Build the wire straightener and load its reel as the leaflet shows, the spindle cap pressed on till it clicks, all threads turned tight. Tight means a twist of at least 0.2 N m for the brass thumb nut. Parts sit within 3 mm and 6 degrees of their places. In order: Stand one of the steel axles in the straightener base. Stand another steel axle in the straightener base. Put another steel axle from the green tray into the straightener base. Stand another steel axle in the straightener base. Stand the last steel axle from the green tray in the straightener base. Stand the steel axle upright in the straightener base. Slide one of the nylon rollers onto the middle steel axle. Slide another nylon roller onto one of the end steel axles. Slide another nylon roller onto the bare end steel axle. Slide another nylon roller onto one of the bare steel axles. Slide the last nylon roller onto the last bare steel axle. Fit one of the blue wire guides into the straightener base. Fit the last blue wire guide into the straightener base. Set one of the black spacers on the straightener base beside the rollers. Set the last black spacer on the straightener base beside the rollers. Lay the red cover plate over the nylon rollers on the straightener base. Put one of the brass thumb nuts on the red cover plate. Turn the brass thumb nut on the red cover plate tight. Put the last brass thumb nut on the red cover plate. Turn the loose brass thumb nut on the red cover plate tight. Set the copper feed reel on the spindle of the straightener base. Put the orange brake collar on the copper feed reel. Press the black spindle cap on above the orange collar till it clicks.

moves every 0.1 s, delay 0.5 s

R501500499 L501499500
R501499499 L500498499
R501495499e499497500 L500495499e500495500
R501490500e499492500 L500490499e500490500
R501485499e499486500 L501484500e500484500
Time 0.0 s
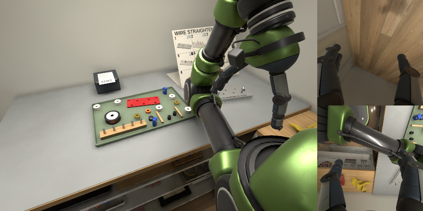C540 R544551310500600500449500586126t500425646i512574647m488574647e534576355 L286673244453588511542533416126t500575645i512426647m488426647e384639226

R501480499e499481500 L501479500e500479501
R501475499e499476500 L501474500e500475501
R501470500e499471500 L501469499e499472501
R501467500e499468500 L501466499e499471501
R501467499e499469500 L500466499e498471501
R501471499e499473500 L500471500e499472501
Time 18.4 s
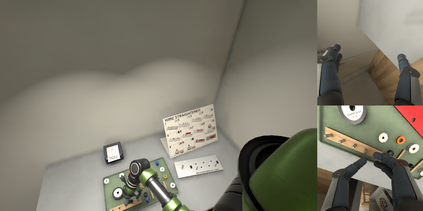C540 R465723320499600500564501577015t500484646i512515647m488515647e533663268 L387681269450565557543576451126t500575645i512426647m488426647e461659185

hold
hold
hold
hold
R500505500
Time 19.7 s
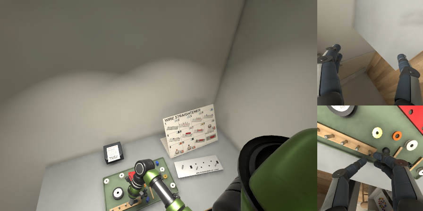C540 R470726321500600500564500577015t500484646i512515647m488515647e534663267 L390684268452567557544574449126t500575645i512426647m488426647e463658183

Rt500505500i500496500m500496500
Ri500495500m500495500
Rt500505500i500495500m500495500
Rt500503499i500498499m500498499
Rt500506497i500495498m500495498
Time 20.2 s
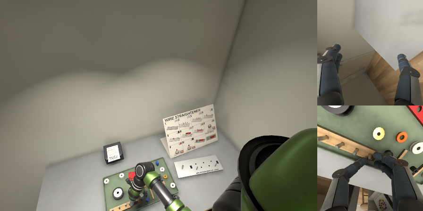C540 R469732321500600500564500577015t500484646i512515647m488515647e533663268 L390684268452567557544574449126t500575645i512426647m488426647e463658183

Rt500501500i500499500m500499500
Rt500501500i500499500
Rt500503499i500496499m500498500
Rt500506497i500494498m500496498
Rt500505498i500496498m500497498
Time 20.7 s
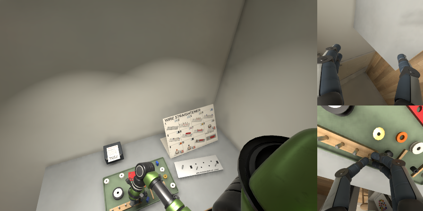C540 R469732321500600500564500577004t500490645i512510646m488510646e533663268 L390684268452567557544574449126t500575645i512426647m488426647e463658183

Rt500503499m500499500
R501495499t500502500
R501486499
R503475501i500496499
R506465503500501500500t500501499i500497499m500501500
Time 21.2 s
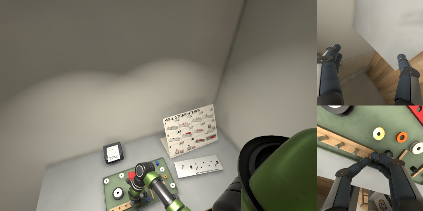C540 R469732321500600500564500577000t500492644i512510646m488507646e533663268 L390684268452567557544574449126t500575645i512426647m488426647e463658183

R515462508500503500500t500504498i500494498m500499499
R528465516500506500500t500505498m500498499
R542475524500509500500
R553485531500511500500i500494498
R559494534500513500500
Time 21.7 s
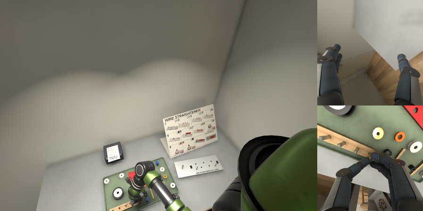C540 R470727322500600500564500577000t500492645i512510646m488507645e534663267 L390684268452567557544574449126t500575645i512426647m488426647e463658183

R561498536500513500500i500493498
R562500536500514499500m500499500
R562500537500514499500
R562500537501514499500
R562500538501514499500
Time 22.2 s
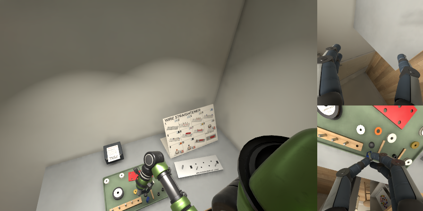C540 R484715330499600500572501570000t500493644i512510646m488505645e536663266 L390684268452567557543574449126t500575645i512426647m488426647e463658183

R561500538501514499500i500492497
R561500539502514499500
R561500539502514499500
R562500538501514499500
R563500536500513499500
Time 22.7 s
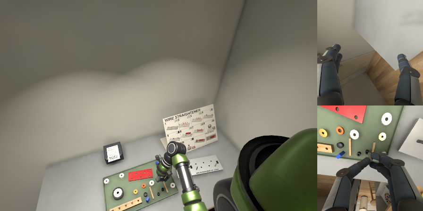C540 R509715345499600500584501554000t500493644i512510647m488505645e537663271 L390684268452567557543574449126t500575645i512426647m488426647e463658183

R563499534499513499500
R561502532499512499500
R557508531499512499500
R547516525500510499500
R533524518500507499500
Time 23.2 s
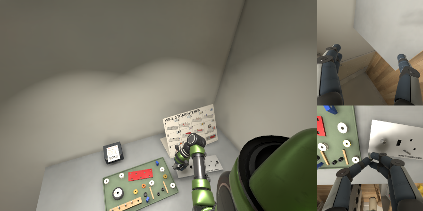C540 R532716360499600501592501538000t500493644i512509647m488504645e540661280 L390684268452567557543574449126t500575645i512426647m488426647e463658182

R519524509
R508515504
R502506501501501500500
hold
hold
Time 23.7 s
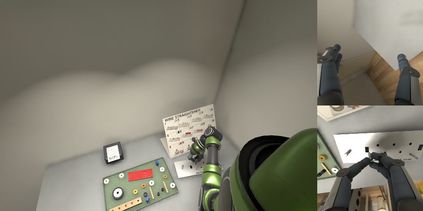C540 R556718374499600499598501521000t500493644i512509647m488504645e548656295 L390684268452567557543574449126t500575645i512426647m488426647e462658182

R500499498
hold
hold
hold
R499498498t500504499i500491496
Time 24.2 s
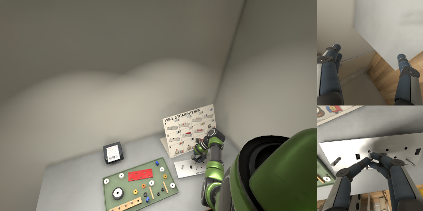C540 R561725377500600500598501518000t500493644i512509647m488504645e551654299 L390684268452567557543574449126t500575645i512426647m488426647e463658182

hold
hold
hold
R498504500501500498500
R498509500501500497500
R498511499501500497500
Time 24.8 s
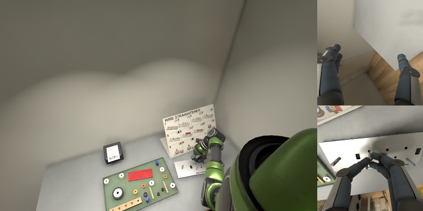C540 R561724376499600500598501518000t500492645i512509646m488504645e551654299 L390684268452567557543574449126t500575645i512426647m488426647e462658182

R499509498
R499507498
R499505498
hold
hold
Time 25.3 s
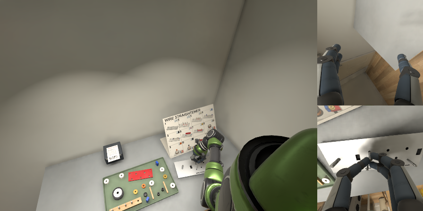C540 R561727376502600500598498518000t500492645i512509646m488504645e550654299 L390684268452567557543574449126t500575645i512426647m488426647e462658182

hold
R498505499
R498510498t500504499i500494498
R498510498t500501500i500498499
Rt500499500i500501500m500501500
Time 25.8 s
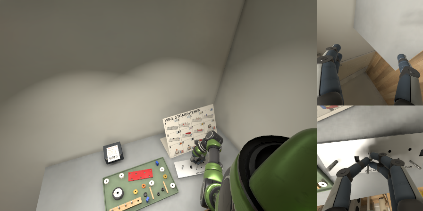C540 R561729376502600501598497518000t500492645i512509646m488504645e550655299 L390684268452567557543574449126t500575645i512426647m488426647e462658182

Rt500498500i500502500m500503500
Rt500496499i500503499m500504500
Rt500496500i500504500m500505501
Rt500495500i500505500m500506501
Rt500496500i500502500m500506501
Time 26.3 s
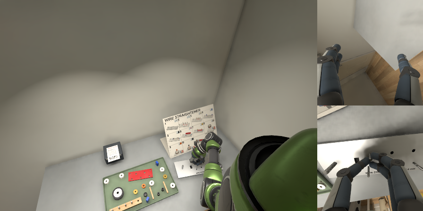C540 R560732376502600501598497518000t500491646i512510647m488504645e550654299 L390684268452567557543574449126t500575645i512426647m488426647e462658182

Rt500497500i500501500m500505501
hold
R500497499
R500487499
R498476498t500499500m500501500
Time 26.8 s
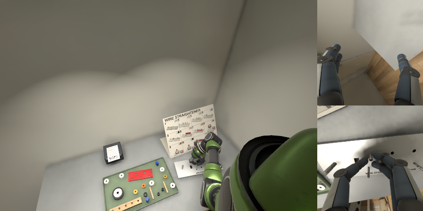C540 R560732376502600501598497518011t500485645i512515646m488512646e550654299 L390684268452567557543574449126t500575645i512426647m488426647e462658182

R487470492500502500500
R474471484500504500500
R458480474500506500500
R448489468500507500500
R442496464500508501500
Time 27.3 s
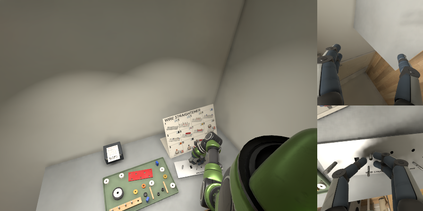C540 R560730376502600501598497518014t500484645i512515646m488514646e550654299 L390684268452567557543574449126t500575645i512426647m488426647e462658182

R440499464500509501500
R440500464500509501500
R440500464500509501500
R440499463500509501500
R441499463500509501500
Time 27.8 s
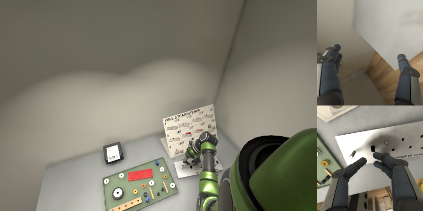C540 R544722367503600501599497510015t500483645i512515646m488515646e542660284 L390684268452567557543574449126t500575645i512426647m488426647e463658182

R441499463500509501500
R441499464500509502500
R440499464500509502500
R440500464500509502500
R440500464500509502500
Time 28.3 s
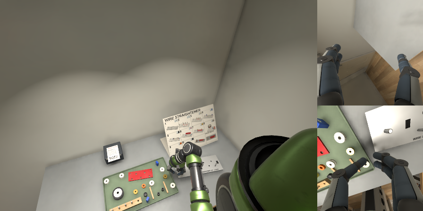C540 R521722354503600500600497498015t500483645i512515646m488515646e538663269 L390684268452567557543574449126t500575645i512426647m488426647e463658182

R440500464500508502500
R440499464501508502500
R440500464501509501500
R440499464500509501500
R442500466500509502500
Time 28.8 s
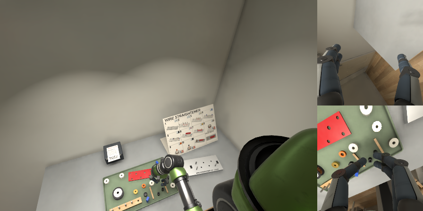C540 R494722338502600500599498483015t500483645i512515646m488515646e541663254 L390684268452567557543574449126t500575645i512426647m488426647e463658183

R452505472500507502500
R464510478500505502500
R480509487500503501500
R491505494
R497501498
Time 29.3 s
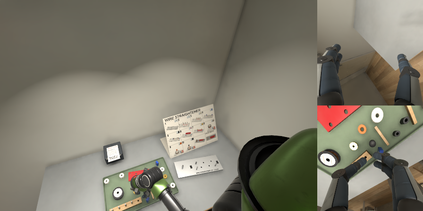C540 R469721323501600500596499471015t500483645i512515646m488515646e544663256 L390684268452567557543574449126t500575645i512426647m488426647e463658183

R500500499
hold
hold
hold
hold
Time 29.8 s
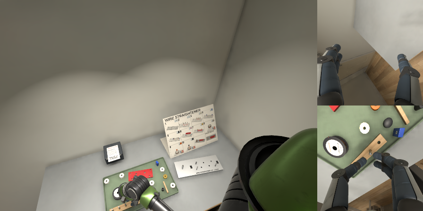C540 R459724318500600500594500466015t500483645i512515646m488515646e543663258 L390684268452567557543574449126t500575645i512426647m488426647e463658183

R501500501
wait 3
R501500499
hold
hold
R502502499
R502506499
R502511499
R501515500
R501516500
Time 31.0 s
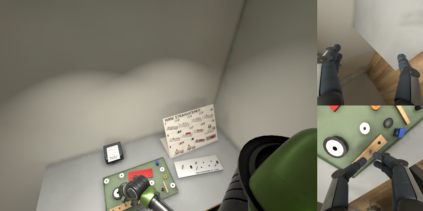C540 R459725318500600500594500467015t500483645i512515646m488515646e543663258 L390684268452567557543574449126t500575645i512426647m488426647e463658183

R501514500
R501509499
hold
R500501499
Rt500504500i500497500m500497500
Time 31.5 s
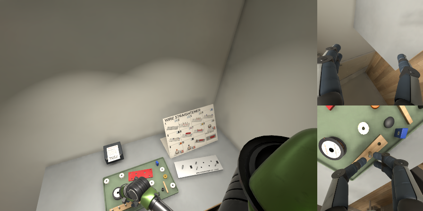C540 R460729318500600500594500467015t500483645i512515646m488515646e543663258 L390684268452567557543574449126t500575645i512426647m488426647e463658183

Ri500496500m500496500
Rt500504500i500496500
Rt500501500i500499500m500501500
Rt500504498i500498499m500498499
Rt500502500i500498500m500498500
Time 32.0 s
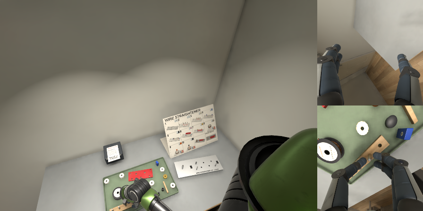C540 R460732318500600500594500467014t500484645i512515646m488515646e543663258 L390684268452567557543574449126t500575645i512426647m488426647e463658183

Rt500502500i500499500m500499500
Rt500503499i500497499m500497499
Rt500507497i500494498m500495498
hold
hold
R501491499i500494498
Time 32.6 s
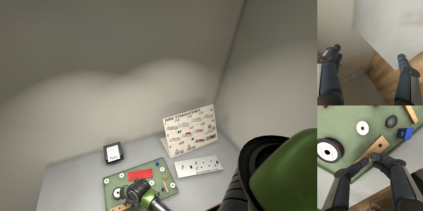C540 R460732318500600500594500467004t500489645i512510646m488511646e543663258 L390684268452567557543574449126t500575645i512426647m488426647e463658183

R501481500t500503499
R503470501
R508464503
R520464508
R532468515
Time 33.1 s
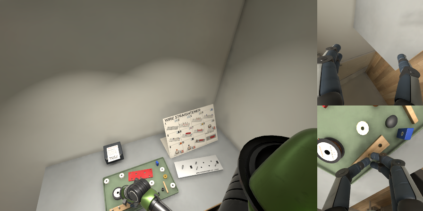C540 R460732318500600500594500467000t500492644i512510646m488506644e543663258 L390684268452567557543574449126t500575645i512426647m488426647e463658183

R546478521
R554488526
R560495528
R561499529
R562499529
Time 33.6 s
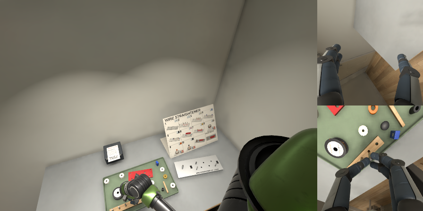C540 R463719320500600500594500467000t500492644i512509646m488506644e545663255 L390684268452567557544574449126t500575645i512426647m488426647e463658183

R562500529
R562500529
R562500529
R562500530
R562500530
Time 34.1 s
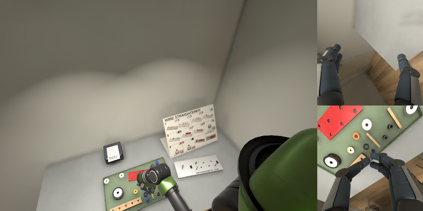C540 R483715329499600500594501467000t500492644i512509646m488506644e545662250 L390684268452567557543574449126t500575645i512426647m488426647e463658183

R562500530
R562500530
R562500530
R562499529
R562499529
